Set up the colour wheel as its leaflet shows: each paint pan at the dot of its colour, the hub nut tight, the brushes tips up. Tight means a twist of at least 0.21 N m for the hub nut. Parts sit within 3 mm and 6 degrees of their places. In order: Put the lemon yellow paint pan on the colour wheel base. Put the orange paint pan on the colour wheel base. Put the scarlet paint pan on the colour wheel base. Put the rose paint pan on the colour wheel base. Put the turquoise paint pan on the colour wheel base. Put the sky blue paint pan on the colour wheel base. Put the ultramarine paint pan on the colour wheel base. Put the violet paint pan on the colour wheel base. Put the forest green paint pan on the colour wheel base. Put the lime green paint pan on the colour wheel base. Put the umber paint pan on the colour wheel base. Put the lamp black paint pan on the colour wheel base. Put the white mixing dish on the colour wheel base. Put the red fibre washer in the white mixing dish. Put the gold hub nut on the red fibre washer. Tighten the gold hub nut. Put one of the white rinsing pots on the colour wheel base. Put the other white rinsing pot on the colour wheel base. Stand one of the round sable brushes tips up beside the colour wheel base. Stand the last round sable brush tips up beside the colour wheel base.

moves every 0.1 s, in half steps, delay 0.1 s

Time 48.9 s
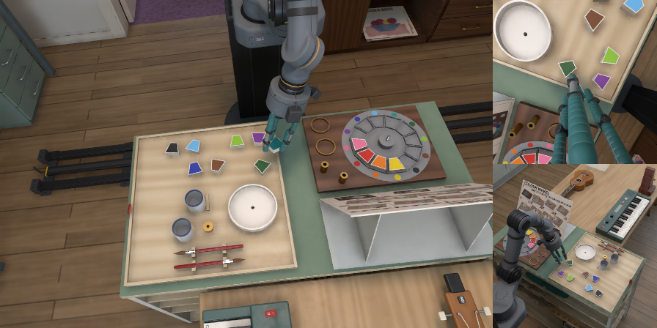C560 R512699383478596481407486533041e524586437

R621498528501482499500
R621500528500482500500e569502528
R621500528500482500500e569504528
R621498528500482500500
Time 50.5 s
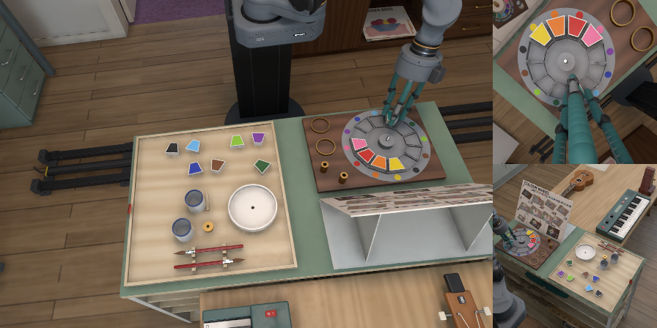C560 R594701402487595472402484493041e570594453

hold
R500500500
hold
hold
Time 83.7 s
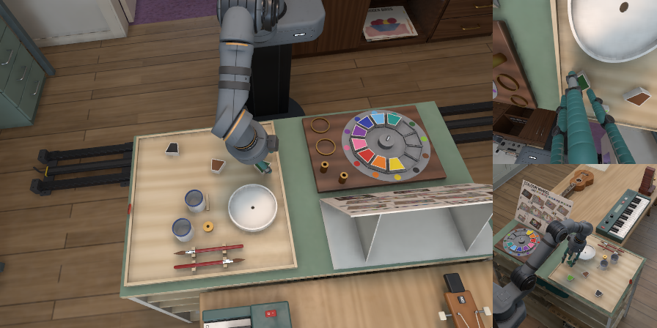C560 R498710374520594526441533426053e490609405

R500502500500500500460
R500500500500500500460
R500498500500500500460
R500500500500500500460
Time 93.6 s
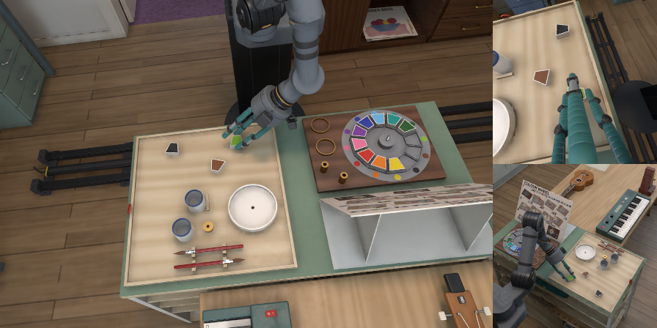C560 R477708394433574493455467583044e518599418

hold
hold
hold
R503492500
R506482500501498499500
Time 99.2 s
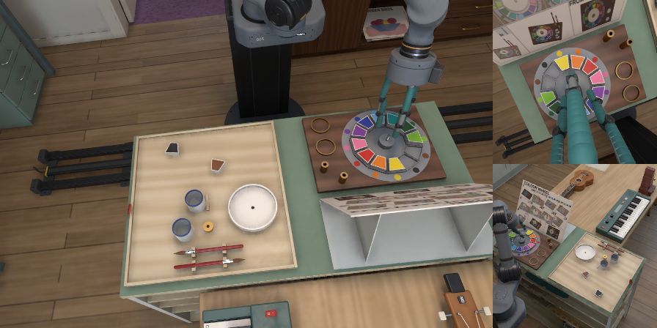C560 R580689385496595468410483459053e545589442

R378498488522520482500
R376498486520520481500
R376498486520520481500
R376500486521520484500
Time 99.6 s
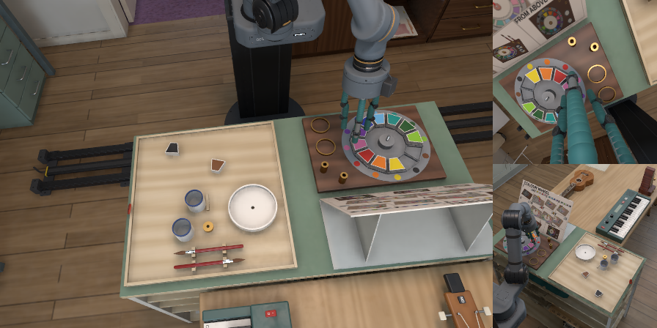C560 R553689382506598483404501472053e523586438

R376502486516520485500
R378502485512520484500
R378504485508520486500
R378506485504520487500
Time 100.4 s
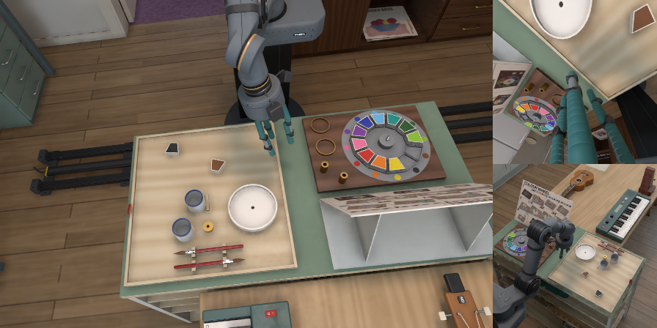C560 R501691376524596488403525503053e486587434

R389516487502518489500
R399524488504516490500
R412534489505514494500
R422542490507512495500
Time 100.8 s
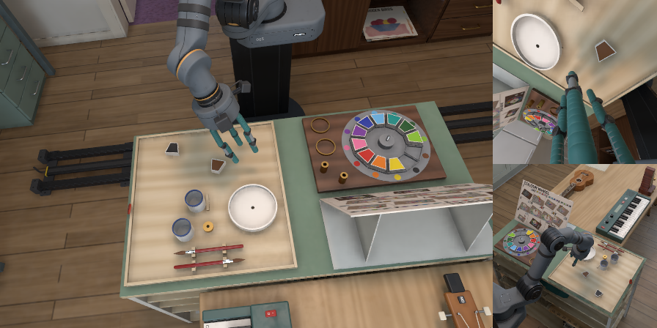C560 R479696374530594488407532516053e471592429

R436542493507508495500
R447538495507506498500
R463528496506504500500
R477518498503504500500
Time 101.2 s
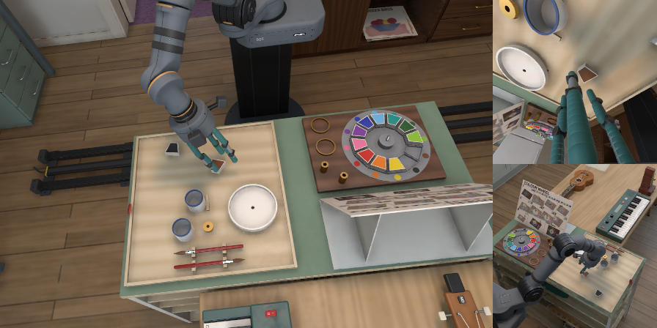C560 R468704373533594492409534522053e462600423

hold
R496502499
hold
hold
R499506501
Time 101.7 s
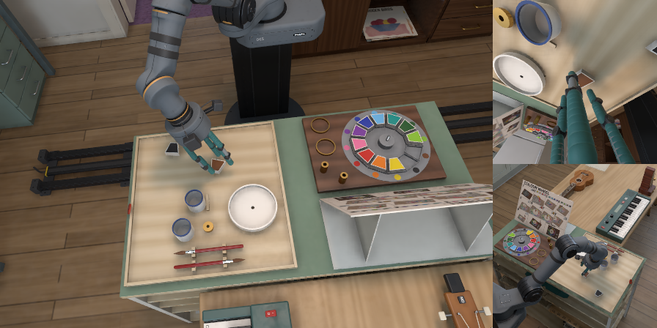C560 R466705372532594491409533523053e461600422

R500512503501502501500
R500520503
R500526503501502501500
R499520501501500501500
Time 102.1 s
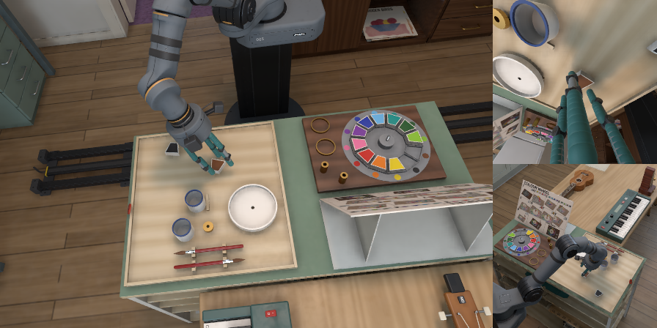C560 R466708373532595492409533524053e461602421

R500510500501500501460
R500502500499500501460
R500500500500500500460
R500498500500500500460
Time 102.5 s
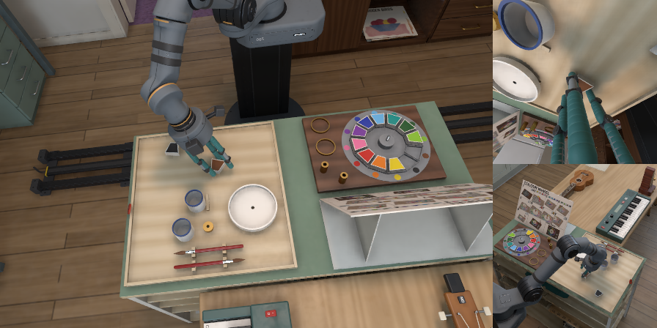C560 R466710373531595492409532525046e461602420

R500500500500500500460
R500500500500500500460
R500500500500500500460
hold
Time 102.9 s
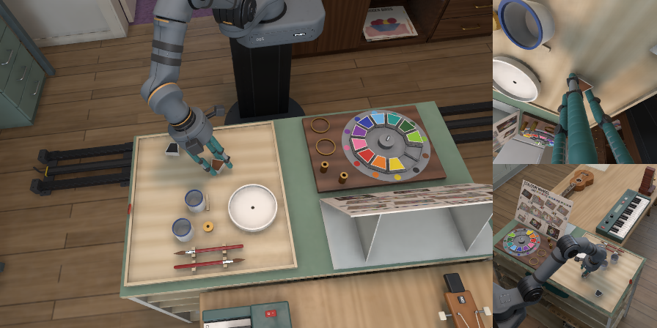C560 R466710373531595492409532525044e461602420

hold
R503492500
R506484500500502500500
R521472501501506501500
R540462501503514503500
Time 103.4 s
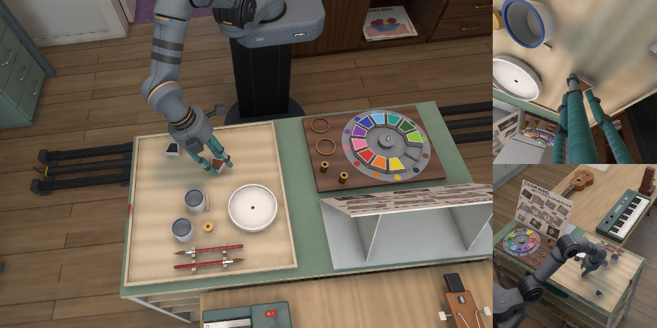C560 R467708373531595492409532526044e463600422

R567458502504522504500
R589458501506530505500
R608468501507538507500
R618478503507542507500
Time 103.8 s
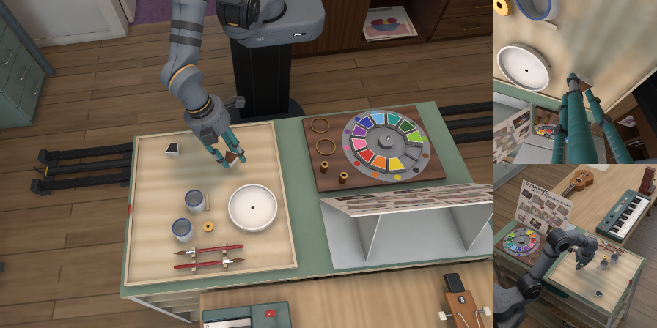C560 R482699373525596489414528544044e478591427

R622488504506542505500
R623492502504544504500
R623494502504546504500
R623494502503546506500
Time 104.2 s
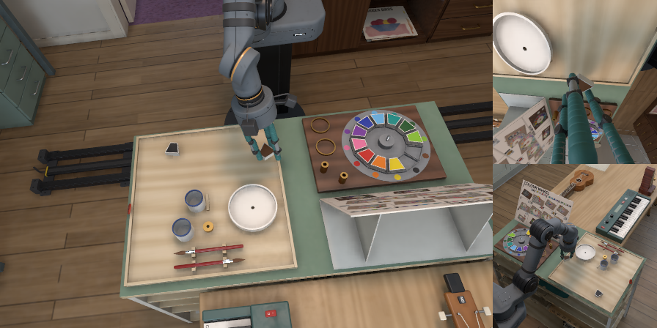C560 R509696374517597485432522570044e499587430

R625494504502546504500
R625496504499546504500
R623496502499546504500
R625498504497546503500
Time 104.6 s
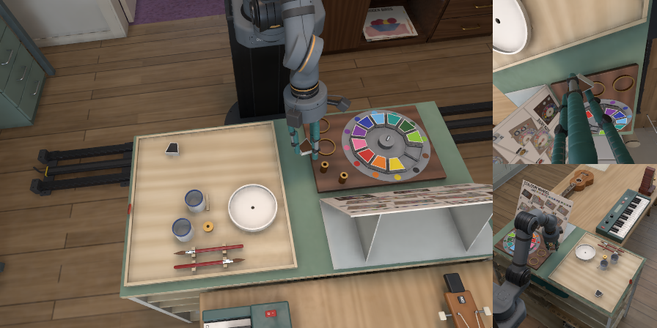C560 R535695374508598481458520589044e521587433

R625500504497548503500e597514508
R623500502494548503500
R623498502493548502500
R622500504493548502500
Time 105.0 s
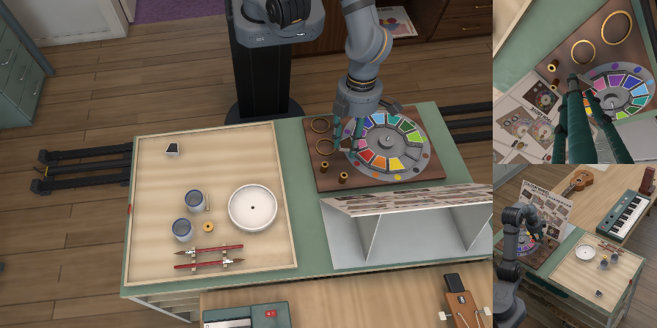C560 R562695375499597478491522597044e543591434

R619504504492546500500
R612508503492542500500
R602514502492536500500
R591520502491530498500
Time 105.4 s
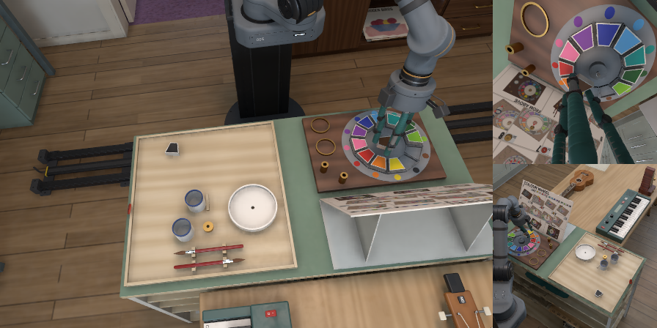C560 R587696375490596474522527594044e564601435

R575524501491524498500
R561524502493518499500
R543518501496510499500
R527510500499506499500
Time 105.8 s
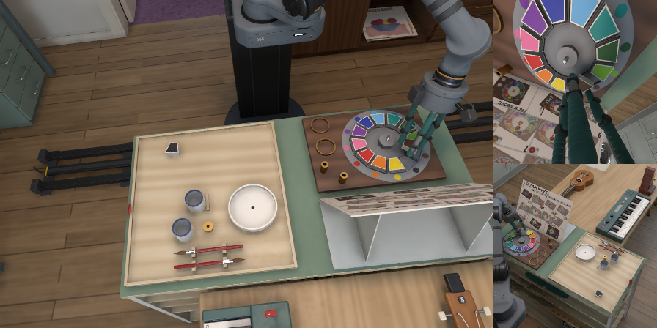C560 R602701376485595472538532587044e575610435

R511504500
hold
hold
hold
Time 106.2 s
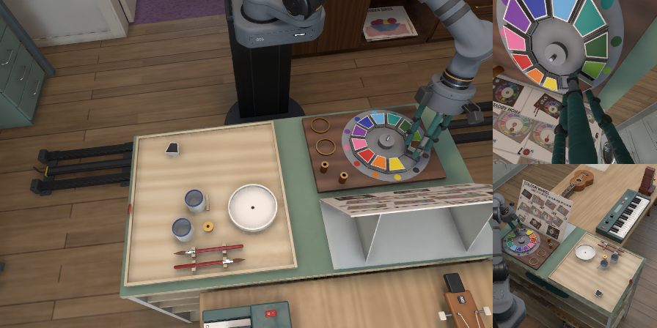C560 R605702376485595472539532586044e576611435

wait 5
R499506499
R500512497499502501500
R500516497
R500518500497500500500
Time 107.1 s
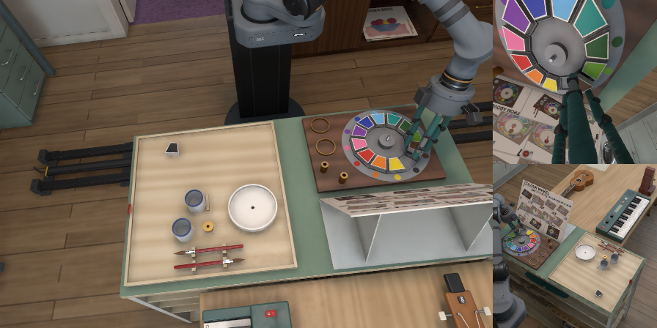C560 R604704375484595471540533586044e577613434

R500514500
R500508500500500500510
R499502499500500500509
R500500500500500500500
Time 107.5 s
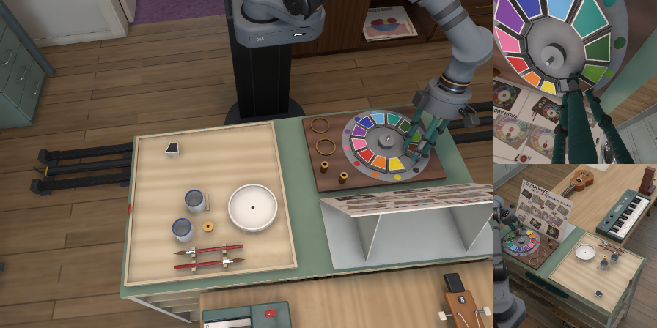C560 R604706375485594471540533585046e577613434

R501498501
hold
hold
hold
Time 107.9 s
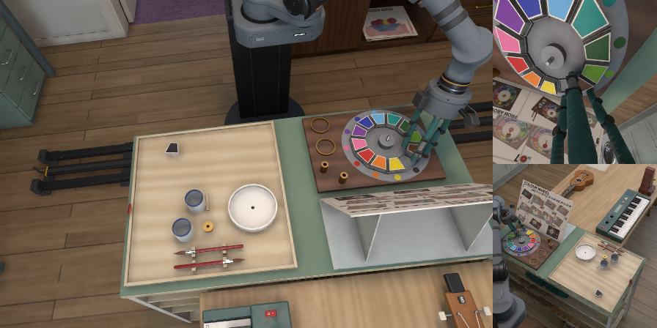C560 R604706375485594470540533585053e577613434

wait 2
R497492500
R494484500
R479470502501498501500
R459458503503494503500
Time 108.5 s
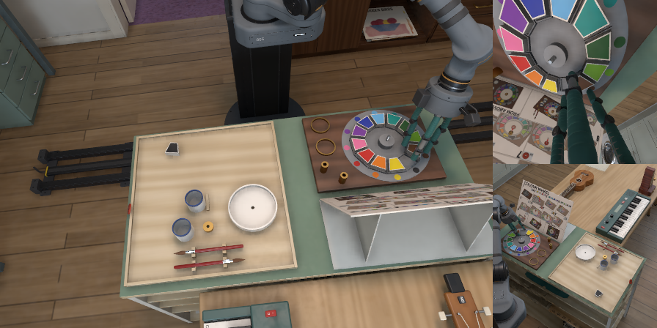C560 R601701376484594471538533586053e575610435

R434446504504492504500
R412444506507490507500
R396454510509488508500
R384468510510486510500
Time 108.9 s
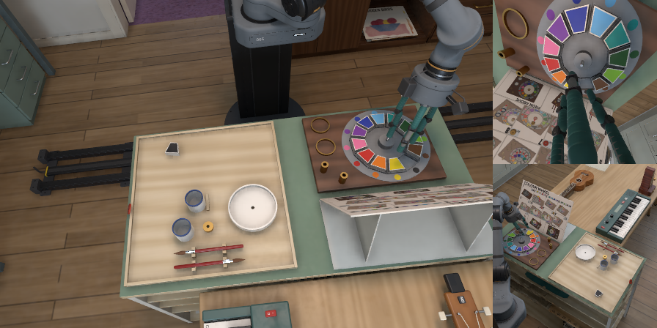C560 R585691377483595473531531590053e563598438

R377482509512486508500
R372492509512486508500
R370498511510484510500
R372498512510484510500
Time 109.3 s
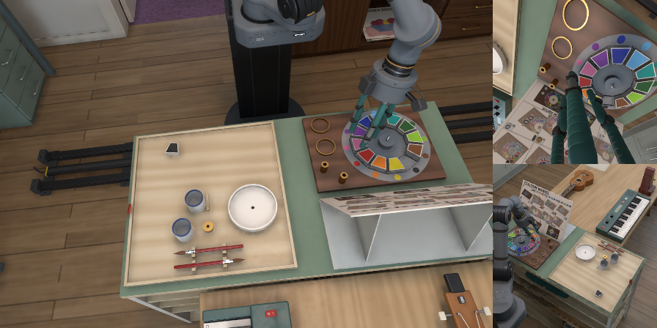C560 R558689379481596478518526595053e546590439

R372498512512484508500
R370500511513484509500
R372500509512484508500
R372500509512486508500
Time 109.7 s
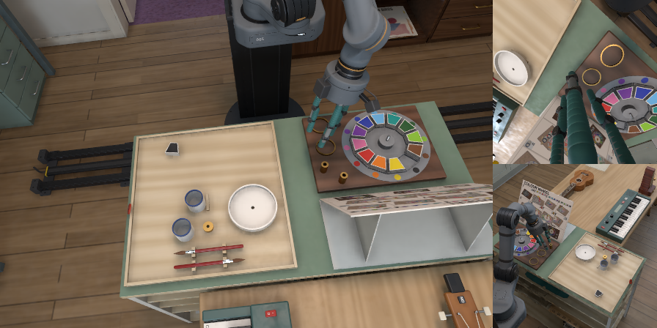C560 R530689381478596483505519598053e531585440

R373500511512486508500
R372502512512484508500
R372504509512484508500
R370504511512484508500
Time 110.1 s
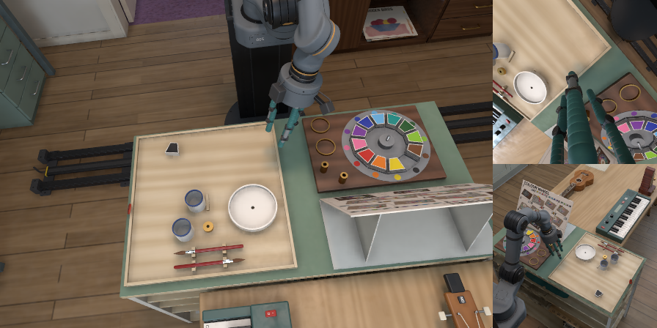C560 R503689384475596488492510599053e517584440

R372506512513482507500
R373506511512482505500
R373506511512484505500
R373504511512484508500
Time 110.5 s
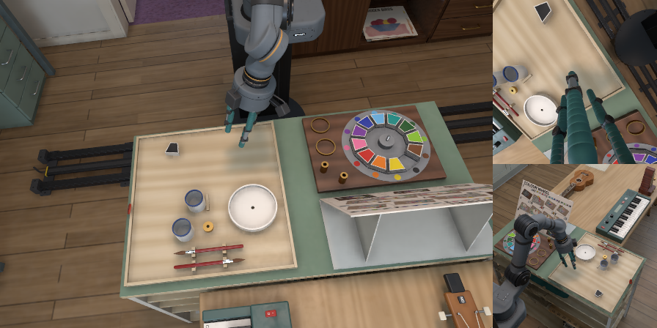C560 R475691386472596494479500598053e503584437

R376506510510484507500
R379510510512484505500
R387518510510486504500
R400526508509488505500
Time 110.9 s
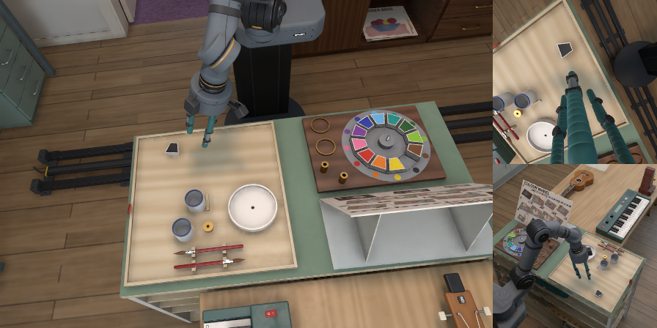C560 R449693388470595499468491594053e488587433

R411534508507490504500
R421538506504492504500
R432538505504494504500
R446532505503494503500
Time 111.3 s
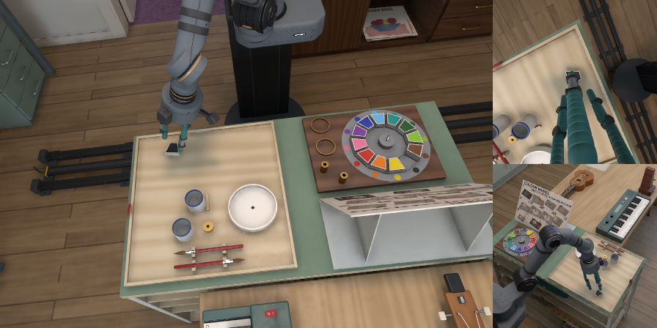C560 R432701390468595502462486591053e476592427

R462522503501496501500
R476514502501498501500
R489506500
hold
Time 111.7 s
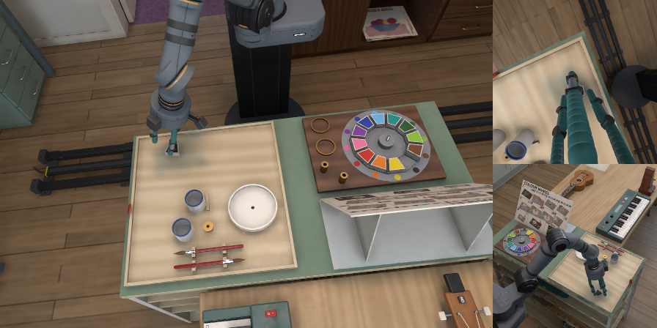C560 R426705390467594502460484590053e472595425

R500500500
hold
hold
R500506500500498500500
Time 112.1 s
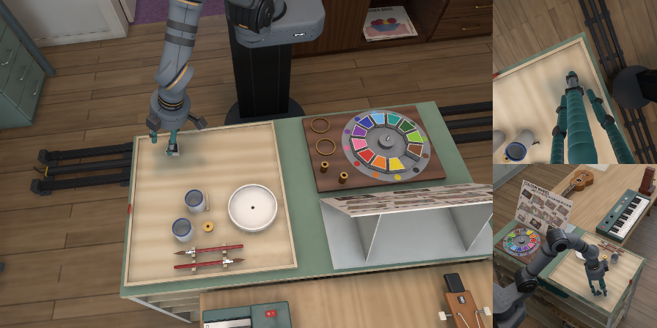C560 R426705390467594502460484590053e472595425

R501512501
R501520501
R501526501
R500520500
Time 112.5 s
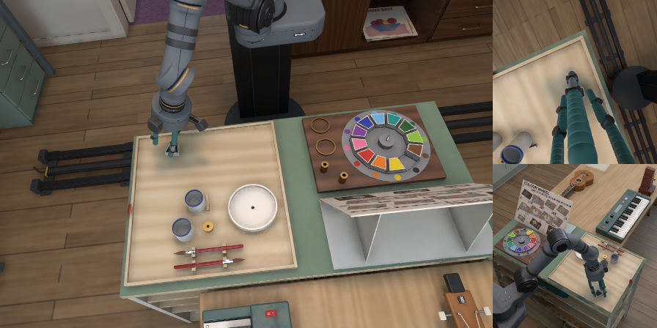C560 R426709391467594502459484590053e471596424

R500510500500500500460
R500502500500500500460
R500500500500500500460
R499498499500500500460
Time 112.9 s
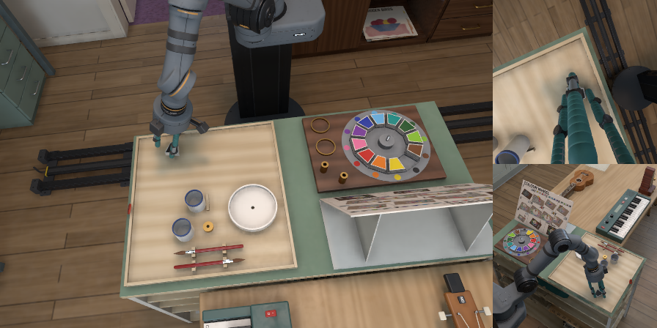C560 R426710391467594502459484590045e471597423

R499498501500500500490
R499500501500500500490
R500500500500500500490
hold
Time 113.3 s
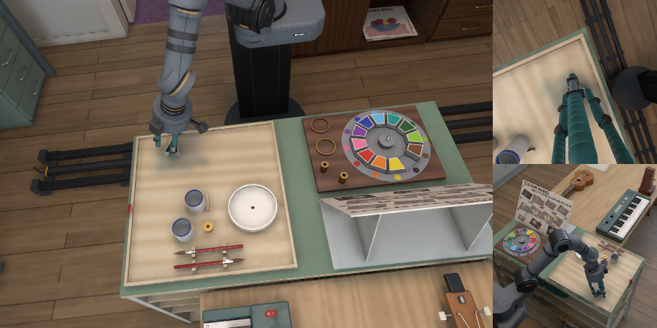C560 R426710391467594502459484590044e471597423

hold
hold
R501494501
R506486500
R523474496500498500500
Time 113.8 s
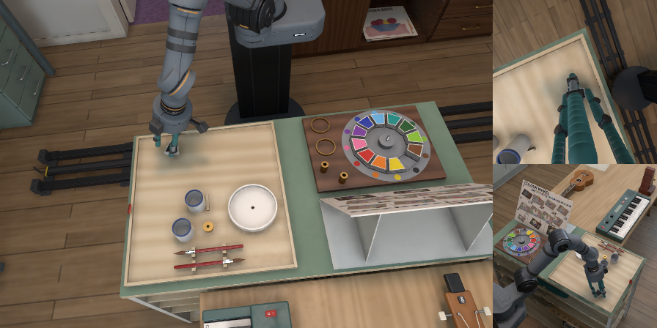C560 R426708391467594502459484590044e471596424

R544462494500496500500
R573458489501492499500
R596460488501488499500
R611468486501488499500
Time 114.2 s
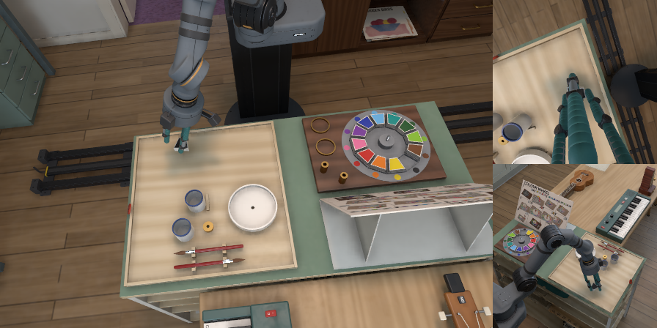C560 R441700389467594500454484587044e482590428

R623478485501486499500
R627488484503486497500
R630494484503486497500
R628496482501486499500
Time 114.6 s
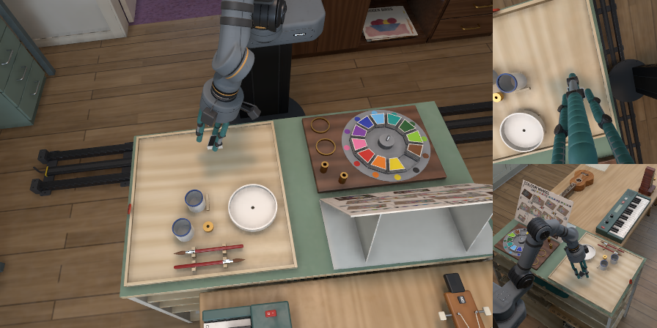C560 R467697385468595497445484582044e499587430

R628496482500484500500
R630496484500484497500
R630496484500484497500
R627496484501486499500
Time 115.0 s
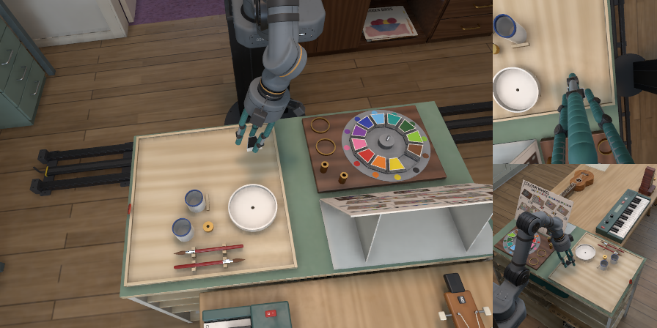C560 R495696382469595494436484575044e514587431

R627498484501486499500
R628498482499484499500
R628498482499484499500
R628500485499484499500
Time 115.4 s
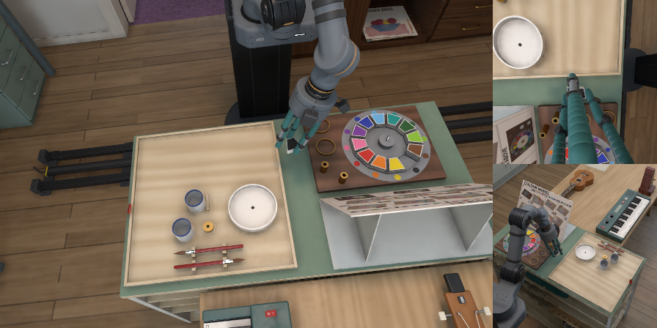C560 R523695378470595490428484568044e530590430

R628502485500484500500
R628500482500484500500
R628500482499482499500
R627500484499482499500
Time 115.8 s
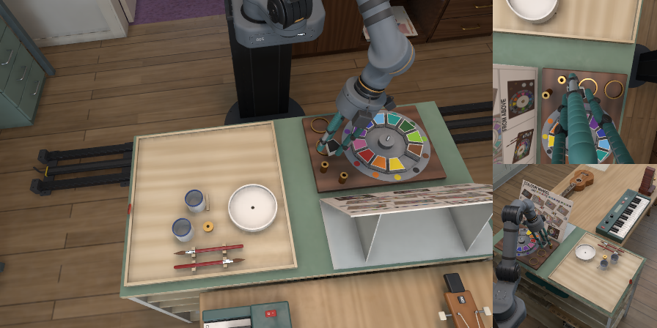C560 R554695374471595486420484557044e546596428

R625502485499484499500
R618506484499486499500
R610512484499486499500
R600516486499488499500
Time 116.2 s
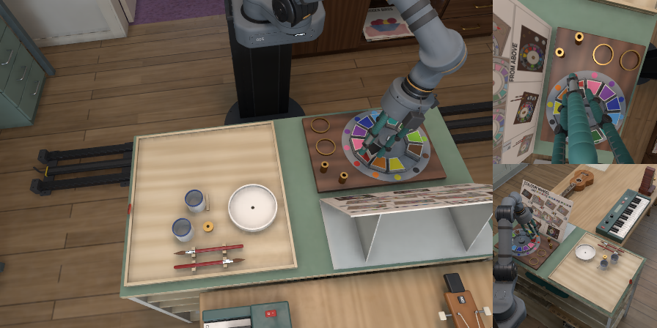C560 R576696371472595484415483550044e561607426

R590522488497490500500
R576524489497492500500
R562522489499492499500
R544514491
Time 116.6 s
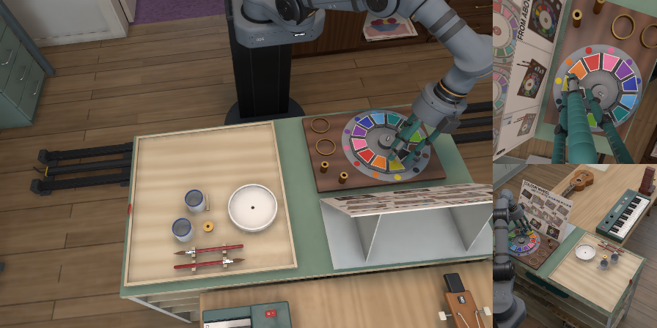C560 R593701369473594482412483544044e573620424

R527508495500496500500
R514504497
R504502498
R500500500499500499500
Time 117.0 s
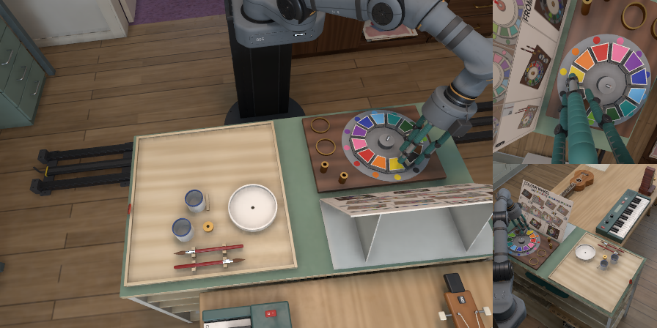C560 R597702368473594481411483543044e576625424

hold
R500498500
hold
hold
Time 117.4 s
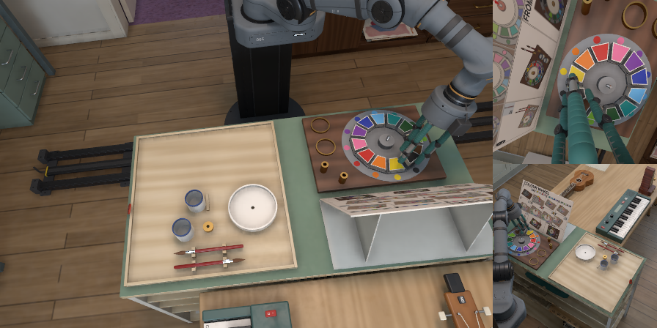C560 R597702369473594481411484543044e575624424

R499506499
R501512499
R501518499497500500500
R501518499
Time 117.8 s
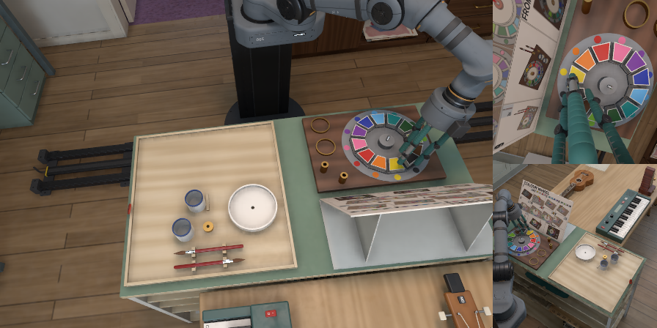C560 R597704368473594480411484543044e576625424

R501512499
R500508497500500500510
R499502499500500500509
hold
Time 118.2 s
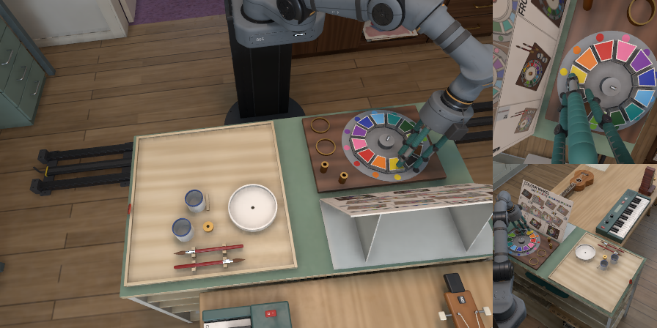C560 R597706368473594480411484543049e576626424

hold
hold
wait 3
R500492500
R496484499501498499497
